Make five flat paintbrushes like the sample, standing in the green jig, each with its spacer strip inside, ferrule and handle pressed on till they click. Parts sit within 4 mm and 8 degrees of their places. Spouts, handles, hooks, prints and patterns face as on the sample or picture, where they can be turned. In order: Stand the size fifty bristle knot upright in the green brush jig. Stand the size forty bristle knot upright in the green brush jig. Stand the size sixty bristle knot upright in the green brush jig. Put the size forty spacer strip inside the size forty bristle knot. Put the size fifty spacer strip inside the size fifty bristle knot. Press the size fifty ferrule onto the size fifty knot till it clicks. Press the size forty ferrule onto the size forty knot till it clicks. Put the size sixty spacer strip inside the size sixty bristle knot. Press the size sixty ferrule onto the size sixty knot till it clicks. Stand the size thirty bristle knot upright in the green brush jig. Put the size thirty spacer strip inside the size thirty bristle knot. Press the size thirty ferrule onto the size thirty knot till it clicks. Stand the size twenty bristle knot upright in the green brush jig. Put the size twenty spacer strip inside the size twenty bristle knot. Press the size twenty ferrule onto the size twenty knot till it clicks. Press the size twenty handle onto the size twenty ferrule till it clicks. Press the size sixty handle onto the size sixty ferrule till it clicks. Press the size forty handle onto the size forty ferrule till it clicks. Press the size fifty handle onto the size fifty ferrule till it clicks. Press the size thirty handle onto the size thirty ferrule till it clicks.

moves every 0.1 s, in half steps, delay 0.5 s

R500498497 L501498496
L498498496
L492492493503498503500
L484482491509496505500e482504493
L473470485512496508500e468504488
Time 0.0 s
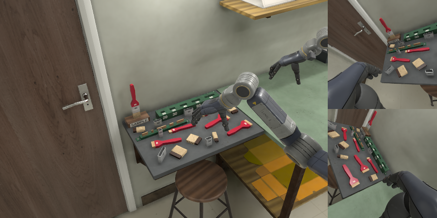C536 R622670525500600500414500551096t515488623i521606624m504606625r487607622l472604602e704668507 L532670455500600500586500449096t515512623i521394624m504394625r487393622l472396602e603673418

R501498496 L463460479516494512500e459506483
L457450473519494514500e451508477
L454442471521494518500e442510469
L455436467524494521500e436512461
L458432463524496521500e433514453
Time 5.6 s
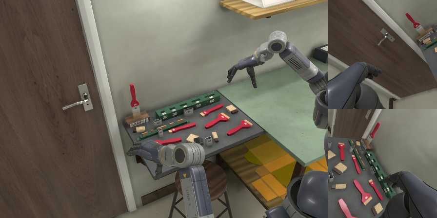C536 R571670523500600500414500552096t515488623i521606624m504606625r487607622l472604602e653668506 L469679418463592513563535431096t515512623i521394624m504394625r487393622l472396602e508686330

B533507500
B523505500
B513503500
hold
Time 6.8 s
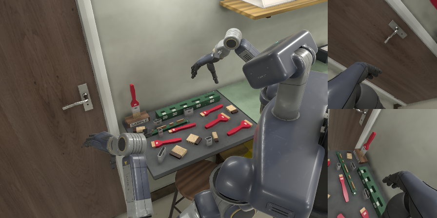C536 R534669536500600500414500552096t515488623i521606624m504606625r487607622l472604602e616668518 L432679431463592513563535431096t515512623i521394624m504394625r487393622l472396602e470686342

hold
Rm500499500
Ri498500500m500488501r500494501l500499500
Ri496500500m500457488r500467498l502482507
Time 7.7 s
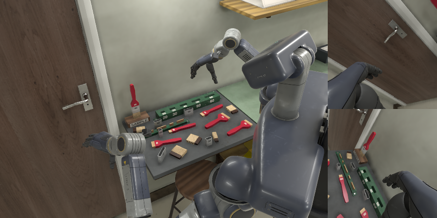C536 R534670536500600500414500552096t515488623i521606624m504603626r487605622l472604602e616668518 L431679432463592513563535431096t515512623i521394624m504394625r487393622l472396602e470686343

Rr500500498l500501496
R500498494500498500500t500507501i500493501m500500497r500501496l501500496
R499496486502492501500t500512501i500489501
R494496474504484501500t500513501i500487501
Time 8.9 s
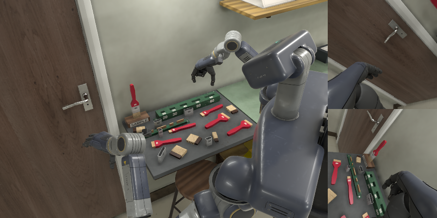C536 R531670528499600505406497535046t515505625i515587625m506543574r490540566l479539559e615671518 L431679432463592513563535431096t515512623i521394624m504394625r487393622l472396602e470686343

R493548465507464504500
R495550469507464504500
R495550472509464502500
R495552475509464502500
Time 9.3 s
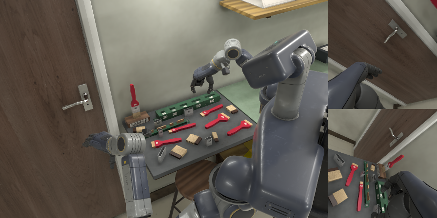C536 R528676517495599510400494507032t516514625i516578625m506543573r490540565l479539559e614677516 L431679432463592513563535431096t515512623i521394624m504394625r487393622l472396602e470686343

R497554479509464502500
R499554480509464502500
R500554482509464502500e504526477
R499556483509464502500e503520479
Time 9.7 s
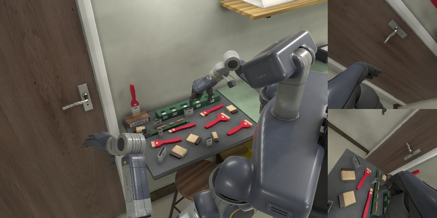C536 R526687510490598514403493479041t515508625i515585626m506543574r490540566l479539560e614688511 L431679432463592513563535431096t515512623i521394624m504394625r487393622l472396602e470686343

R499556486507462501500
R500556487509462502500
R500558487509464502500
R499556489509466502500
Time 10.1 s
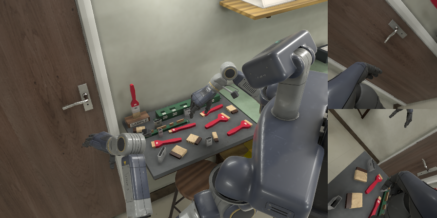C536 R525699505484597517413494452041t515508625i515585626m506543574r490540566l479539560e614697504 L431679431463592513563535431096t515512623i521394624m504394625r487393622l472396602e470686343

R501554493507472501500
R502546494504480501500
R501530496
R501516498
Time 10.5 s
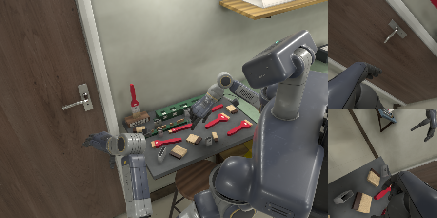C536 R524712502477596517430496429041t515508625i515585626m506543574r490540566l479539560e615702499 L431679432463592513563535431096t515512623i521394624m504394625r487393622l472396602e470686343

R501506498501500498500
hold
hold
hold
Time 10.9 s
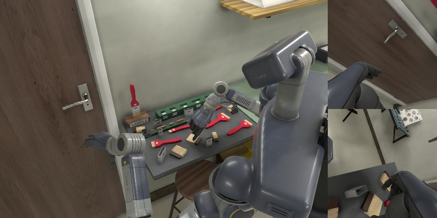C536 R524724500472595517447499415041t515508625i515585626m506543574r490540566l479539560e614706495 L431679431463592513563535431096t515512623i521394624m504394625r487393622l472396602e470686343

hold
hold
R503498500
hold
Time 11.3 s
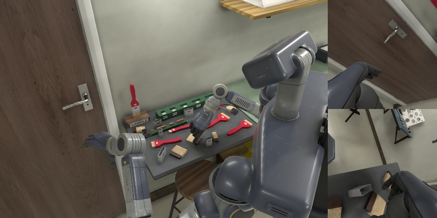C536 R524726500473595517448500415041t515508625i515585626m506543574r490540566l479539560e614707494 L431679431463592513563535431096t515512623i521394624m504394625r487393622l472396602e470686343

R503498497
hold
R501498498
hold
R501502498e503496503
R501508498e504500498
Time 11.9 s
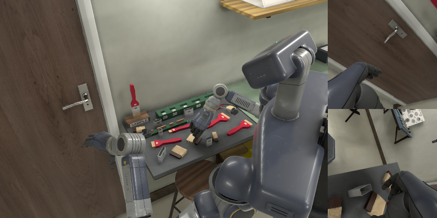C536 R524726500473595517448500415041t515508625i515585626m506543574r490540566l479539560e614706494 L431679431463592513563535431096t515512623i521394624m504394625r487393622l472396602e470686343

R503516500500498503500e504504493
R501522498e502508489
R501522498
R501520498t500503500i500498500
R501516498t500505500i500496500
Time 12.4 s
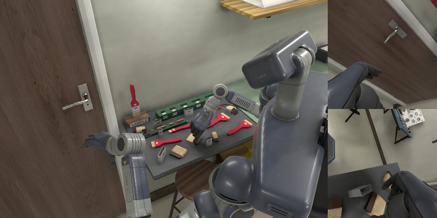C536 R524726500473595517448500415041t515508625i515585626m506543574r490540566l479539560e615706494 L431679431463592513563535431096t515512623i521394624m504394625r487393622l472396602e470686343

R501510498
Rt500504500i499496500
Ri500496500
Rt501503500i500495500
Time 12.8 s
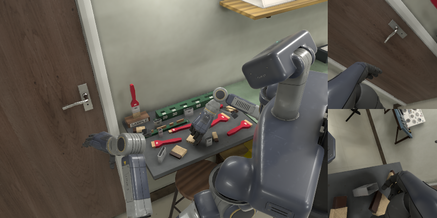C536 R524731500471594517448500414041t515508625i515585626m506543574r490540566l479539560e616708491 L431679431463592513563535431096t515512623i521394624m504394625r487393622l472396602e470686343

Rt501504500i500495500
Ri500494500
Rt500504500i500494500
Rt501502499i501496499
R500492500t501511499i501489498m500500498r500500498l500500498
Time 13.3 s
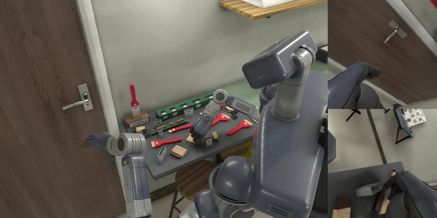C536 R524733500471594517448500414033t514513625i515579626m506543574r490540566l479539560e616709490 L431679431463592513563535431096t515512623i521394624m504394625r487393622l472396602e470686343

R502480501t502519497i502482496m500500497r500500497
R502466501504498501500t501522496i502480495m500500497r500500497l501500497
R502458501510496501500t502523495i503478494m500500497r500500497
R503460505520492501500m500500497r500500497l501501497
R502468513527490502500i503478495m500500497r500500497
R503474515533488502500m500500497r500500497l500500498
